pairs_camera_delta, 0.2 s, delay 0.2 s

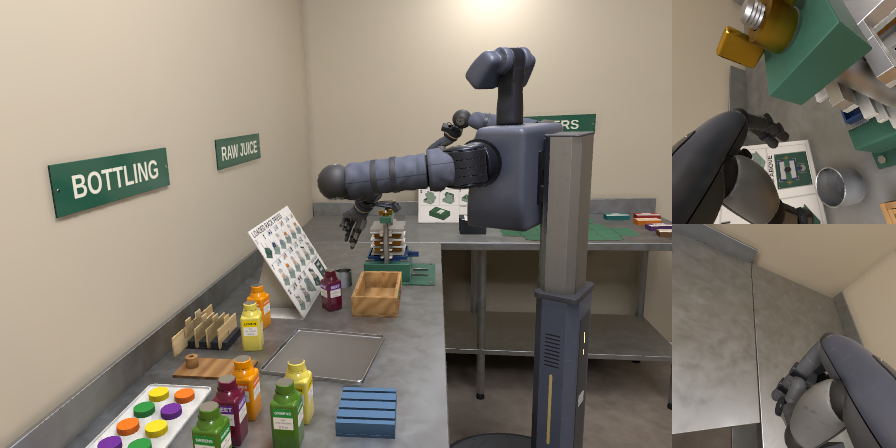R 406 -223 2129, 4 98 21, -76 -10 64, 0, tips 21 44 81, 17 48 125, 6 44 74, -10 40 66, -22 38 59. L 51 61 1808, -33 93 16, 10 20 -97, 78, tips 15 0 124, 24 -93 126, 6 -93 125, -10 -40 66, -22 -39 59. Base. Camera 1414, -5 -98 -21

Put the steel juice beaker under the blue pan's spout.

R: position x=+0 y=+0 z=+0 thumb thumb_x=+1 thumb_y=+1 thumb_z=+1 index index_x=+0 index_y=+0 index_z=+0 middle middle_x=+0 middle_y=+0 middle_z=+0 ring ring_x=+0 ring_y=+0 ring_z=+0 little little_x=+0 little_y=+0 little_z=+1 | L: position x=+3 y=+40 z=+2 rotation rx=-0.4 ry=-4.0 rz=+2.1 grip=+1 thumb thumb_x=+0 thumb_y=+0 thumb_z=+0 index index_x=+0 index_y=+0 index_z=+0 middle middle_x=+0 middle_y=+0 middle_z=+0 ring ring_x=+0 ring_y=+0 ring_z=+0 little little_x=+0 little_y=+0 little_z=+0 | base forward=+0 left=+0 turn_left=+0.0
